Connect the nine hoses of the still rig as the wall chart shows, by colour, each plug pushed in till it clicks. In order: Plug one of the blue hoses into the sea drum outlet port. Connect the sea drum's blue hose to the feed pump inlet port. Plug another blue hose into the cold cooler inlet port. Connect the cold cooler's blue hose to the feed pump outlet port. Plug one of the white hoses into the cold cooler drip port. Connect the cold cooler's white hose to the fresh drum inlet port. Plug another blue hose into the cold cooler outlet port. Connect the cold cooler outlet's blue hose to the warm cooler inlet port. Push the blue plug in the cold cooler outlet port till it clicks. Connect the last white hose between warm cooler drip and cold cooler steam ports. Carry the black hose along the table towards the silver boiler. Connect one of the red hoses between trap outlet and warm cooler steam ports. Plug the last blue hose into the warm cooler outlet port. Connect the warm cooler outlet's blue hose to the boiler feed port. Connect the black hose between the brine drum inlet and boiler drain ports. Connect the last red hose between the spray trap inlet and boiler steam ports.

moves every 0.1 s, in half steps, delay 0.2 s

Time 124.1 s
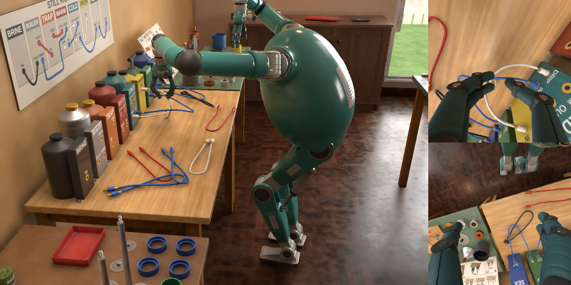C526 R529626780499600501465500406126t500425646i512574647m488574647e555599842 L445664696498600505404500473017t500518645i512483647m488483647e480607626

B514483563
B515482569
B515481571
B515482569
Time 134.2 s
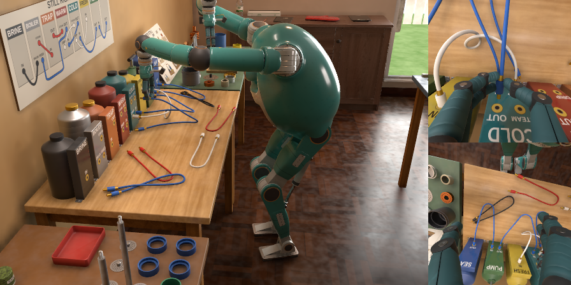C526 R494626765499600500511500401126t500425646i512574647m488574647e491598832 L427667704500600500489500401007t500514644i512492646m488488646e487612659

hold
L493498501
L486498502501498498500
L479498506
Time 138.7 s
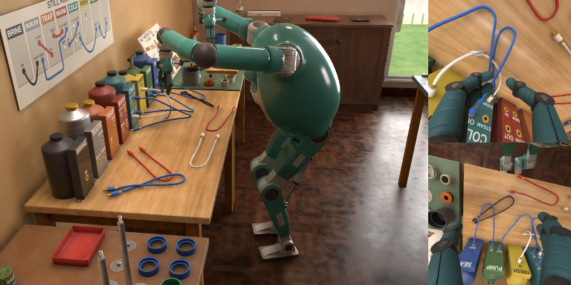C526 R494626765499600500511500401126t500425646i512574647m488574647e491598832 L453662702497600497556499417021t500520646i512481646m488482647e493606638

L539572497503454495500
L518562500502468496500
L506548501501480498500e498518499
L502532501501490498500
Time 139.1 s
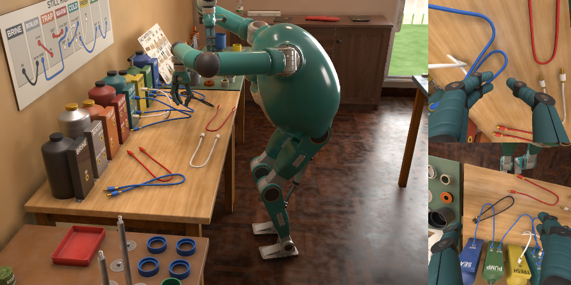C526 R494626765499600500511500401126t500425646i512574647m488574647e491598832 L466677702502600498584498446022t500520646i512481646m488482647e494614634

L500520500500494500500
L498510499
L500504500
hold
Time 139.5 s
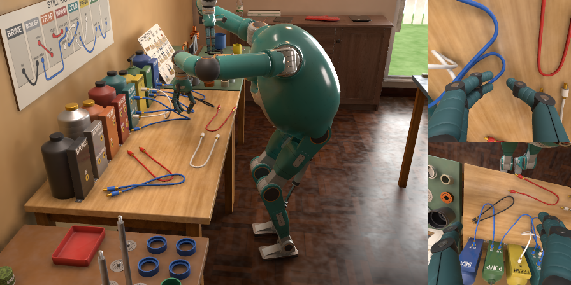C526 R494626765499600500511500401126t500425646i512574647m488574647e491599832 L466683702502600499588497453022t500520646i512481646m488482647e494615634

L500500500
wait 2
L505504507500492500500
L514508513500482500500
L519518520501468498500
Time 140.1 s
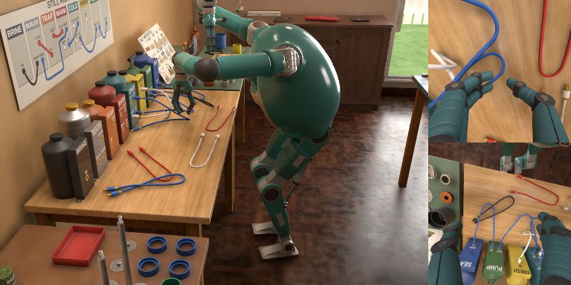C526 R494626765499600500511500401126t500425646i512574647m488574647e491599832 L466684702502600499588497453022t500520646i512481646m488482647e494616634

L519526520501456498500
L513538515500458500500
L505546507500466500500
L502540501500482500500
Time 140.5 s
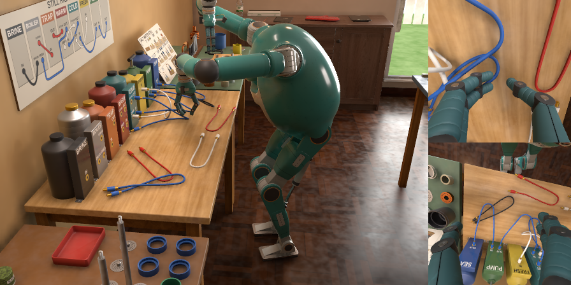C526 R494626765499600500511500401126t500425646i512574647m488574647e491599832 L470688706503600500598497478022t500520646i512481646m488482647e493619637

L500530500
L500518500
hold
Li500499501
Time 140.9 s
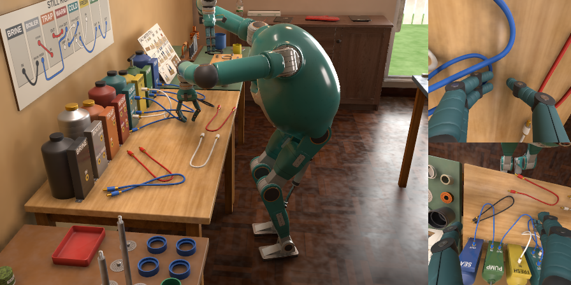C526 R494626765499600500511500401126t500425646i512574647m488574647e491599832 L470696706503600500599497490022t500520646i512482646m488481647e493623637

hold
hold
Lt500495500i500502501m500504500
Li500503501m500505500
Lt500495500m500505500
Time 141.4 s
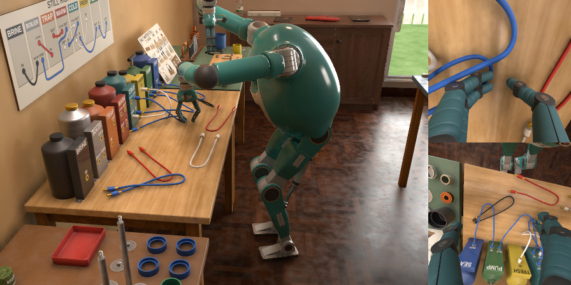C526 R494626765499600500511500401126t500425646i512574647m488574647e491599832 L470696706503600500599497490021t500520646i512482646m488482647e493623637

Lt500495500i500503501m500506500
Lt500495500i500499501m500505500
Lt500495500m500505500
Lt500495500m500506500
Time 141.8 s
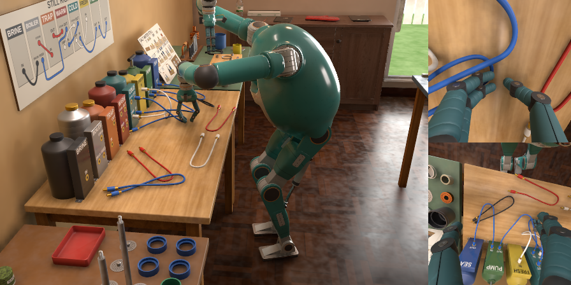C526 R494626765499600500511500401126t500425646i512574647m488574647e491599832 L470696706502600500599498490010t500513646i512483646m488488647e493623637

Lt500495500m500506500
Lt500495500m500506500
Lt500495500m500506500
Lt500495500m500506500
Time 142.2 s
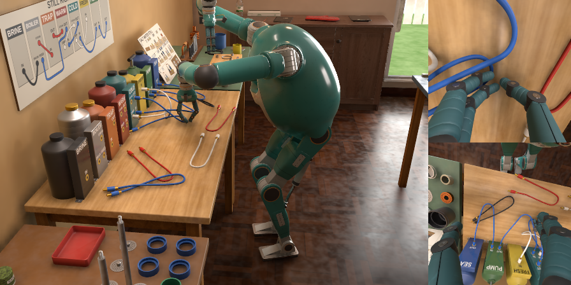C526 R494626765499600500511500401126t500425646i512574647m488574647e491599832 L470696706502600500599498490002t500507646i512483646m488494647e493623637

Lt500498499i500501500m500503499
Lt500493497i500506499m500507497
Lt500487493i500510497m500511494
Lt500484491i500513496m500513493
L504504500501500498500t500486492m500513493
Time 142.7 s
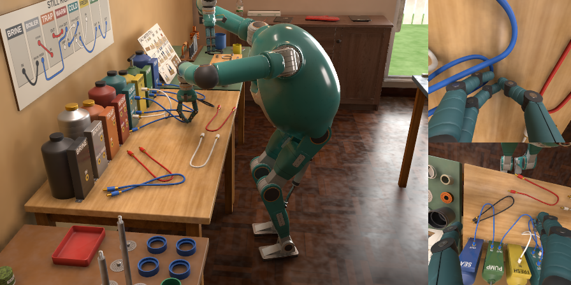C526 R494626765499600500511500401126t500425646i512574647m488574647e491599832 L470696706502600500599498490000t500504645i512483646m488497647e493623637

L504492497501496498500
L501478494499488497500t500490494
L494474484498464499500e505478489
L489476477500440500500i500504499e510478480
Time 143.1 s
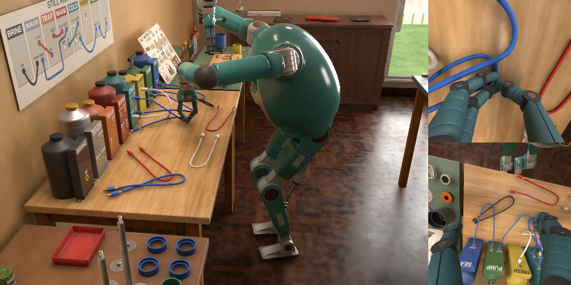C526 R494626765499600500511500401126t500425646i512574647m488574647e491599832 L470694706503600501600497493000t500500643i512491644m488498647e493622636

L486482473502428501500e512488475
L485490471500422500500e512494475
L485492471500422500500e511494477
L485494471500422500500e511494478
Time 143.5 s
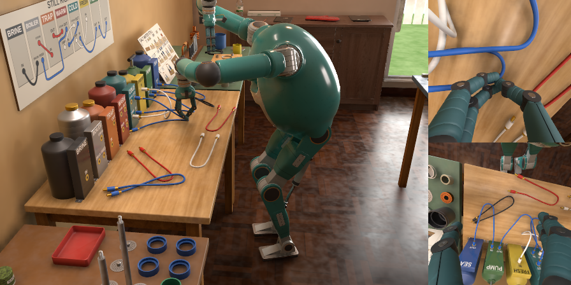C526 R494626765499600500511500401126t500425646i512574647m488574647e491598832 L468690702503600502595497531000t500500643i512492644m488498647e495619633

L485498471500422500500t500490495e511496481
L484500470500422500500
L485504471500420500500
L487512471500422500500
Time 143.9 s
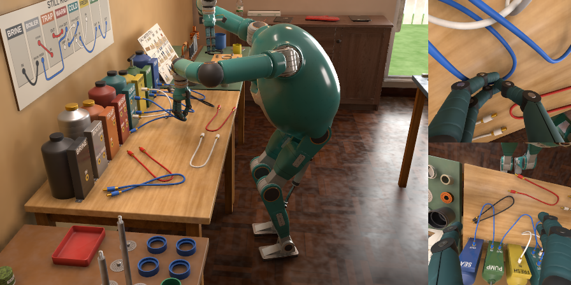C526 R494626765499600500511500401126t500425646i512574647m488574647e491598832 L464688695501600503555497583000t500499643i512492644m488498646e498618627

L486514478502430501500i500504498
L490520484502446501500
L501522498500494500500e500504500
L513520515498542499500
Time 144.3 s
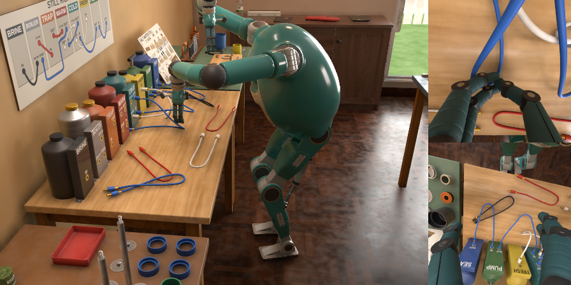C526 R494626765499600500511500401126t500425646i512574647m488574647e491598832 L461691689500600503503497600000t500499643i512492644m488498646e500620624

L519512525500566500500
L520508528500574500500
L519506525500568500500
L516504521500558500500
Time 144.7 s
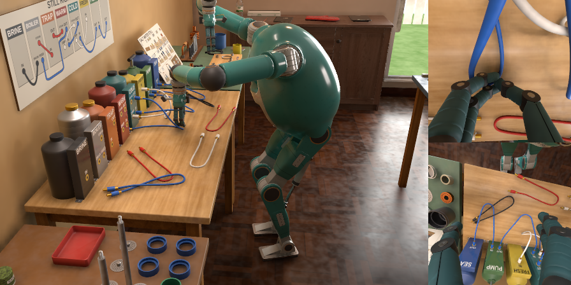C526 R494626765499600500511500401126t500425646i512574647m488574647e491598832 L464695693501600503534497594000t500499643i512492644m488498646e498621627

L511506514500542500500
L506508510500524500500e494498508
L503508504500510500500
L500504500500504500500
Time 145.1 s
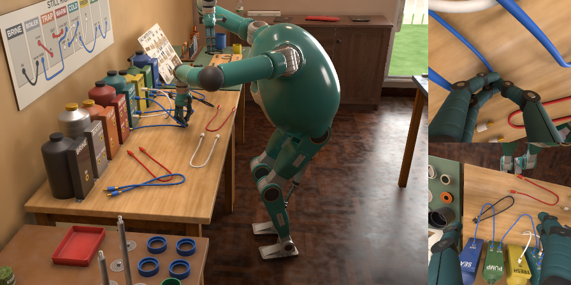C526 R494626765499600500511500401126t500425646i512574647m488574647e491598832 L467696697502600503567497574000t500499643i512492644m488498646e497622629

L500500500
hold
hold
hold
Lt500499498i500499500m500503497
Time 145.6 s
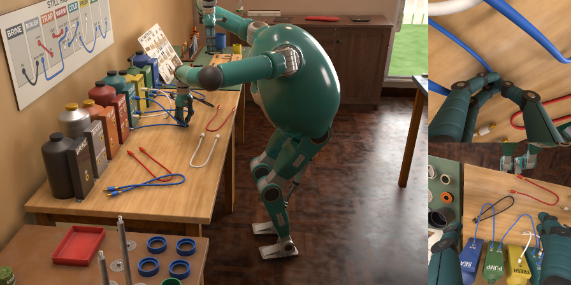C526 R494626765499600500511500401126t500425646i512574647m488574647e491599832 L468697697502600503569497572000t500499643i512492644m488498646e497622629

Lt500516502i500489502m500487500
Lt500526503i500483503m500482500
Lt500527503i500482503m500480501
Li500483502m500481501
Li500486501m500484500
Li500489501m500487500
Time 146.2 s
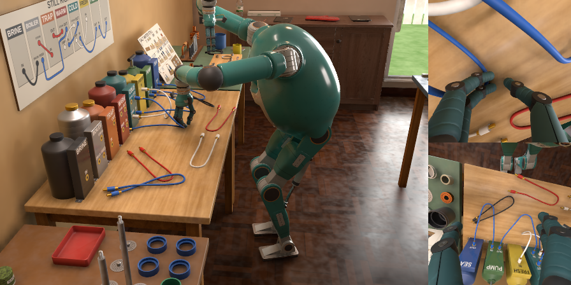C526 R494626765499600500511500401126t500425646i512574647m488574647e491599832 L468696697502600503569497572020t500520646i512481646m488484646e497622629

Li500492501m500490500
hold
Li500497501m500496500
L498498499m500498500
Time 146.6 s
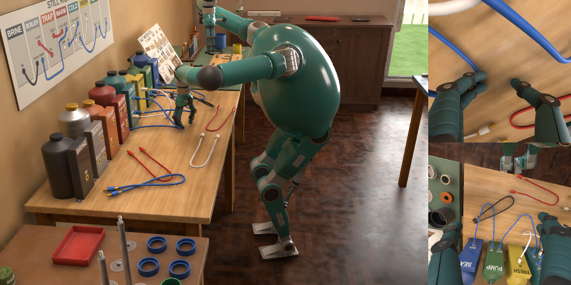C526 R494626765499600500511500401126t500425646i512574647m488574647e491599832 L468696697502600503569497572041t500528646i512469646m488470646e497622629

L498492499i500499500m500500501
L498482499i500501500m500502501
L500472500i500504500m500505501
L502466501i500505500m500505500
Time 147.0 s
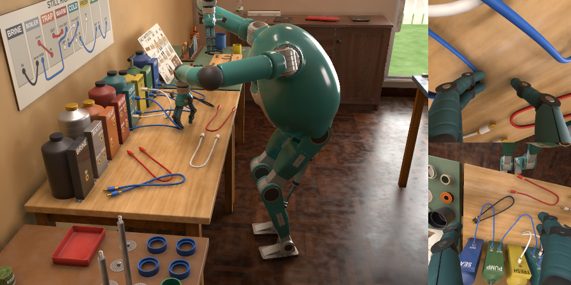C526 R494626765499600500511500401126t500425646i512574647m488574647e491599832 L467695697502600503569497572043t500528646i512467647m488467647e497621629

L500466500
L500472500
L502480501i500502500
L500490500
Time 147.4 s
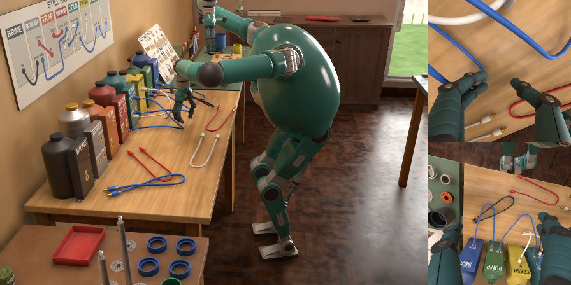C526 R494626765499600500511500401126t500425646i512574647m488574647e491599832 L467688697502600503569497572039t500528646i512472647m488472647e497617628

hold
hold
hold
L500490500500506500500t500494500i500506500m500506500
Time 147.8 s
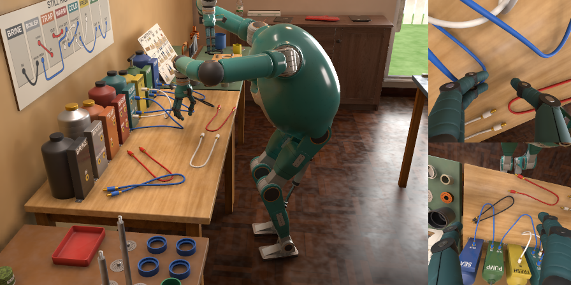C526 R494626765499600500511500401126t500425646i512574647m488574647e491599832 L467686697502600503569497572038t500528646i512473647m488472647e497617628

L500480500500516500500
L500474500500536500500t500494500i500506500m500506500
L500474500500554500500t500497499i500503499m500502499
L500474500498568499500t500493497i500506498m500506498e499482506
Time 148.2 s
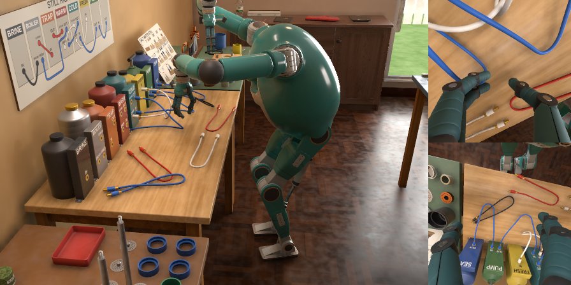C526 R494626765499600500511500401126t500425646i512574647m488574647e491599832 L467683697502600502579497561028t500523646i512478647m488478647e497615628

L499474502498576499500t500499500i500501500m500502500
L499476502500578500500
L500480500500578500500m500499501
L497478501498578499500i500499500
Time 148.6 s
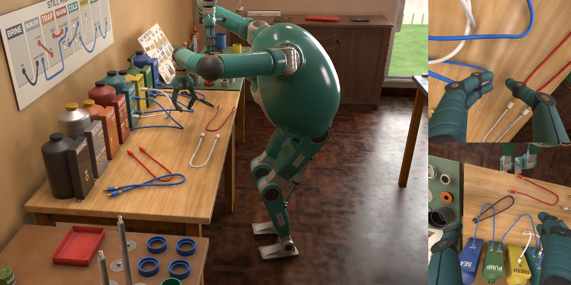C526 R494626765499600500511500401126t500425646i512574647m488574647e491598833 L467677697503600501599497511022t500520645i512481646m488481646e497612629

L495482502498578499500
L491492505500580500500e496494509
L488502505500580500500
L487512505498580499500
